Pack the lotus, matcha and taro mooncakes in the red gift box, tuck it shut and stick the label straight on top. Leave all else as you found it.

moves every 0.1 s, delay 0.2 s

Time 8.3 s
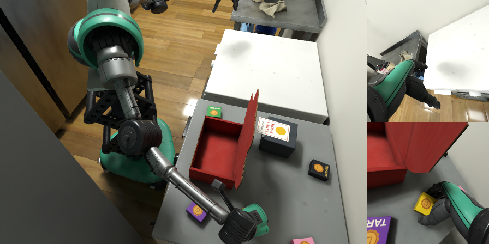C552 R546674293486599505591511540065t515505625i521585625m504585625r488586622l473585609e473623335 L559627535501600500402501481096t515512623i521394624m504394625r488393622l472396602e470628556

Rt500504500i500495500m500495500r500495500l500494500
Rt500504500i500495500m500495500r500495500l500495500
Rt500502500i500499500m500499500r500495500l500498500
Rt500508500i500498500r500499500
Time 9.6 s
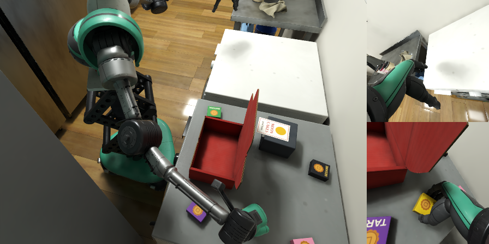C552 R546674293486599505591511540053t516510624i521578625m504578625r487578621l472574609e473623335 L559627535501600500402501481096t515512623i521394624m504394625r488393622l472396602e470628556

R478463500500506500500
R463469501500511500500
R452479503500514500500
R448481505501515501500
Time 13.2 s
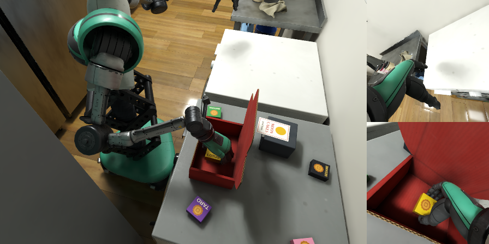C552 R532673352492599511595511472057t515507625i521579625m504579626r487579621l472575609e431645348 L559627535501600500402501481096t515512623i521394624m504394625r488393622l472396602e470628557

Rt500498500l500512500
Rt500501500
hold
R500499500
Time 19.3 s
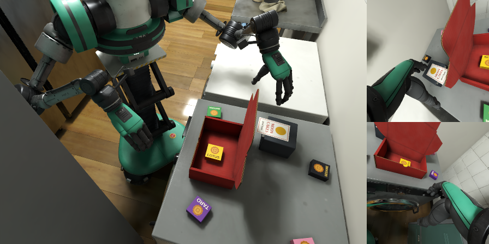C552 R467647353506600507575500434078t515500625i521593625m504593626r487594621l473594608e369633380 L575627383501600500444501583096t515512623i521394624m504394625r488393622l472396602e559628474

L488517507500493501500t500495501i500505501m500505500r500505500l500503502 B500500499
L478534515500485503500t500490501i500510501m500511500r500511500l500508504
L476541521500482503500t500492501i500507501m500512500r500511500l500509504
L482537524500481503500t500494500i500505500m500505500r500505500l500502501
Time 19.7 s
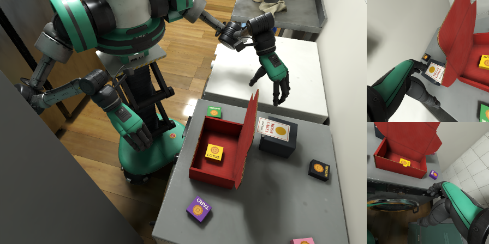C552 R466647353505600507575500434078t515500625i521593625m504593626r487594621l473594608e369633380 L570633386499600499436500577092t515506624i521401625m504399625r488399622l472399604e558632477

L488533525500482504500i500501500m500499500r500503500l500501501
L491530525501482504500t500493501i500504500m500501500l500501501
L483525519501482503500t500499500i500499500m500501500
L470522512501482503500t500494500i500502500m500503500
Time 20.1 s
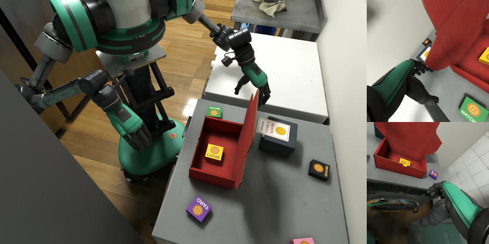C552 R466647353506600507575500434078t515500625i521593625m504593626r487594621l473594608e369633380 L565646395495600498420497560081t515500624i521405626m504404625r488405622l472403606e554639484

L458518505500482503500t500502500i500501500m500501500
L452516500500482504500e487511483
L452513497500483504500e514482483
L456512497500485503500e536455482
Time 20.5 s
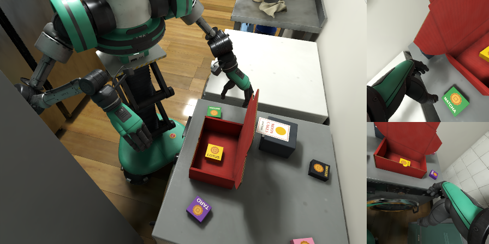C552 R466647353505600507575500434078t515500625i521593625m504593626r487594621l473594608e369633380 L552655399491599495407493537076t515498625i521407626m504406625r488406622l472405607e549645486

L471510501501488502500e533455485
L487506503501493502500e515476491
L497501501501498502500e504492498
hold
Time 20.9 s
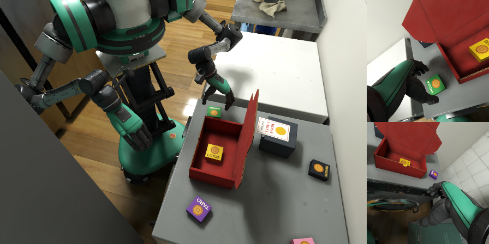C552 R466647353505600507575501434078t515500625i521593625m504593626r487594621l473594608e369633380 L536660399489599493402491519078t515500625i521407626m504406625r488406622l472405607e557634479

L500499500
hold
L500501500
L501512500
L501524500
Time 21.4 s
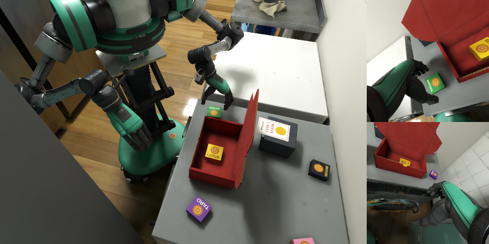C552 R466647353505600507575500434078t515500625i521593625m504593626r487594621l473594608e369633380 L536660399488599494402489518078t515500625i521407626m504406625r488406622l472405607e558632479

L501530500
L501529499
L500519499499501500500
hold
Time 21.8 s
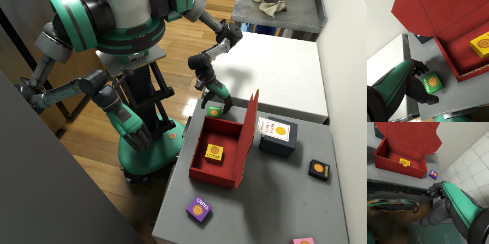C552 R466647353506600507575500434078t515500625i521593625m504593626r487594621l473594608e369633380 L536669399488599494402489518078t515500625i521407626m504406625r488406622l472405607e557635481

hold
Li500502500m500504501r500503500l501502501
Lt500497500i500504500m500506501r500505500l501504502
Li500504500r500505500l500504502
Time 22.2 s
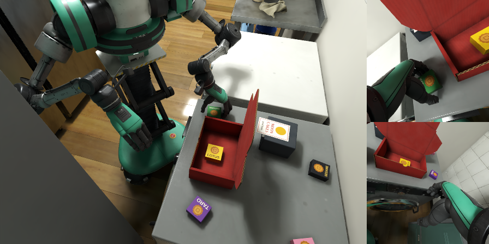C552 R466647353506600507575500434078t515500625i521593625m504593626r487594621l473594608e369633380 L537672399489599493402490519078t515500625i521407626m504407625r488407622l472405607e556635482

Li500504500r500505500l500504501
Lt500497500i500504500m500505500r500505500l500506501
Li500504500m500505500r500505500l500504500
Li500504500m500505501r500505500l499500499
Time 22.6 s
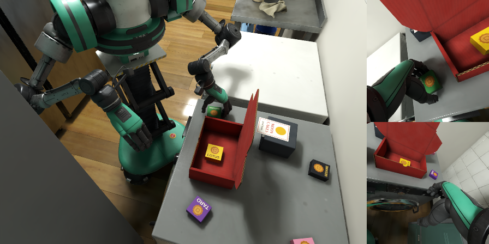C552 R466647353505600507575500434078t515500625i521593625m504593626r487594621l473594608e369633380 L537672398489599493402490519071t515497625i521412626m504410625r488413622l473412610e556635482

Lt500497500i500504500m500505501r500505500l499497498
Li500504500r500505500
Lt500497500i500505500m500505500r500505500
Lt500497500i500505500m500505500r500505500l499497498
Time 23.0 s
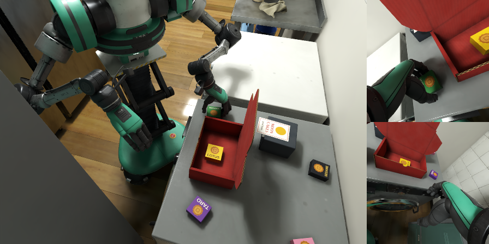C552 R466647353506600507575500434078t515500625i521593625m504593626r487594621l473594608e369633380 L537672398489599493402490519063t515493625i521418626m504414625r488420622l473418611e556635482

Lt500497500i500505500m500505500r500505500l499492498
Lt500501500i501500500m500505500r499500500
Li500499500m500505500r500499500
Lm500505500
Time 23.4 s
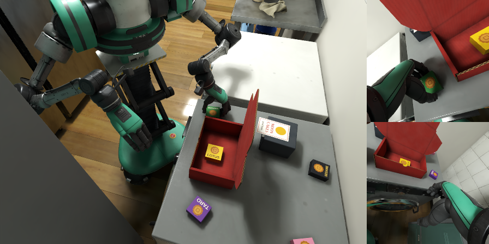C552 R466647353506600507575500434078t515500625i521593625m504593626r487594621l473594608e369633380 L536672398489599493402490519058t515493625i521422626m504418625r488424622l473414610e556635482

Lt500501500m500505501
hold
Lt500496500i500502500m501500500r500501500
Lt500489499i500505499m500500499
Lt500484499i500508499m500502499r500502500
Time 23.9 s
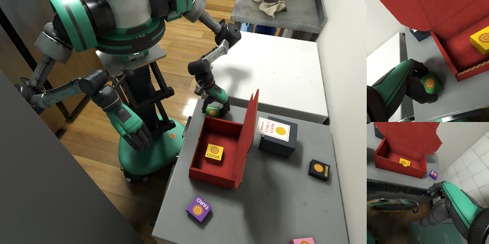C552 R466647353506600507575500434078t515500625i521593625m504593626r487594621l473594608e369633380 L536672399488599493402490519056t516493625i521421626m504423625r488423622l472410609e556635482

Lm500503499
Lt500486499i500510499m500507499r500503500
hold
Lt500485499
hold
L500497500
L500479498
L499460495e505489484
L498450489e508479475
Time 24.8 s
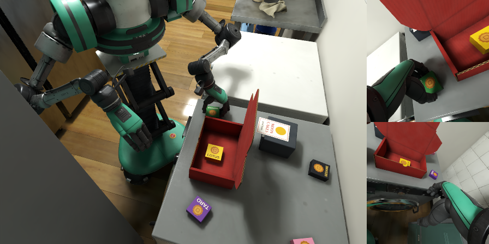C552 R466647353506600507575500434078t515500625i521593625m504593626r487594621l473594608e369633380 L536672399488599494402489519053t515492624i521423625m504424625r488425622l472410609e556635482

L497452482500501500500e512466470
L497457474500502500500e510460466
L497464467501502500500e504464464
L496476459500503500500e498467463
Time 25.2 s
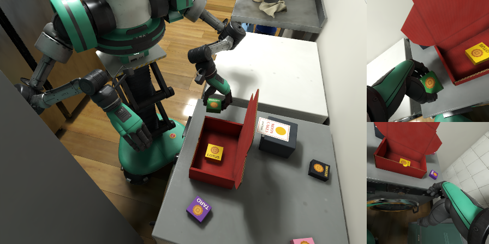C552 R466647353506600507575500434078t515500625i521593625m504593626r487594621l473594608e369633380 L535653393488599493403490520053t515492624i521423625m504424625r487425622l472410609e561623470

L495488453500503500500e494468464
L496498450500503500500e488478465
L496503449499504501500e482489465
L495506449e477495466
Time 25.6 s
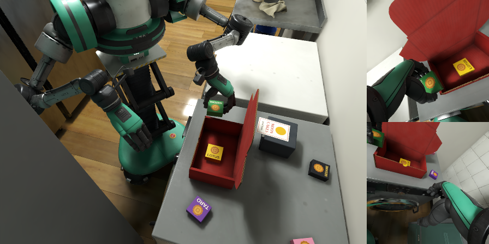C552 R466647353505600507575500434078t515500625i521593625m504593626r487594621l473594608e369633380 L533644376488599495403490524053t515492624i521423625m504424625r487425622l472410609e558611454

L494506449499503500500
L493504449
L492504450499502499500
L491503449
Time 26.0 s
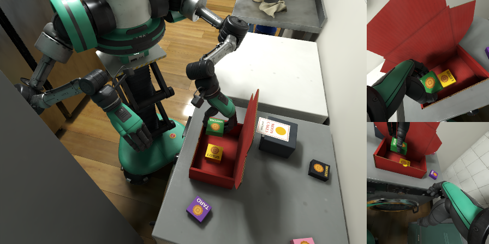C552 R467647353505600507575500433078t515500625i521593625m504593626r487594621l473594608e369633380 L531646355487599496405489528053t515492624i521423625m504424625r487425622l472410609e547608440

L491503452499501500500
L494502469
hold
hold
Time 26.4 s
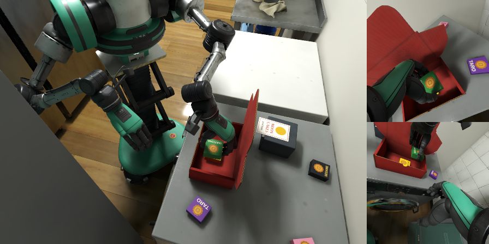C552 R466647353505600507575501433078t515500625i521593625m504593626r487594621l473594608e369633380 L527647335487599496405489530053t515492624i521423625m504424625r488425622l472410609e530604427

Li500508499m500505499r500503499
L500500501499500500500
hold
L500508499
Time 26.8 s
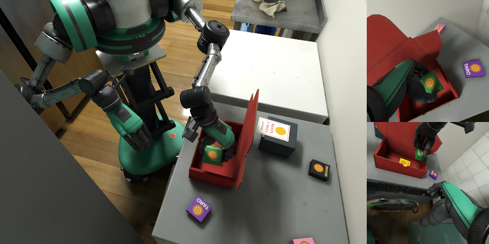C552 R467647353505600507575500434078t515500625i521593625m504593626r487594621l473594608e369633380 L527647334487599495405489530053t515492624i521423625m504424625r487425622l472410609e530604427

L500522499
L500532500500501500500
L500535500
L500532499e496511500
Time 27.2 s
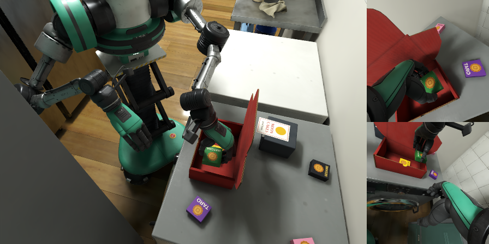C552 R466647353506600507575500434078t515500625i521593625m504593626r487594621l473594608e369633380 L527653334487599495405489530053t516492624i521423625m504424625r487425621l472410609e530608428

L499527500e497506500
L499524500e498503500
L499523501e497504499
L500518501t500492500i500504500m500502500r500501500
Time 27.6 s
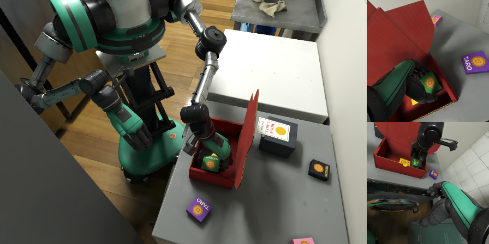C552 R466647353506600507575500434078t515500625i521593625m504593626r487594621l473594608e369633380 L527665333487599495405489531053t516492624i521423625m504424625r487425621l472410609e528611428

L500508500t501500500i500501500m500501500r500501500
Lt500501500i500499500m500499500r500499500l500499500
Lt500501500i500498500m500498500r500498500l500498499
Lt499501500i500498500m500497500r500497500l500497499
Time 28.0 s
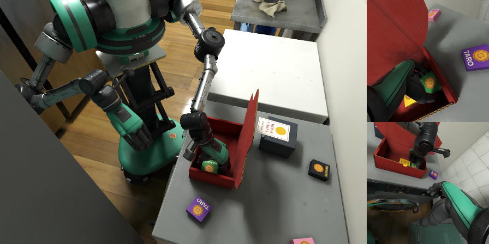C552 R466647353506600507575500434078t515500625i521593625m504593626r487594621l473594608e369633380 L527671333487599495405489531056t516493624i521422626m504423625r487425622l472410609e527612428

Lt500502500i500497500m500497500r500497500l500496499
Lt499504500i500492500m500490500r500490500l500495498
Lt500502500m500489500r500490500l500497499
Lt500499500m500489500l500499500
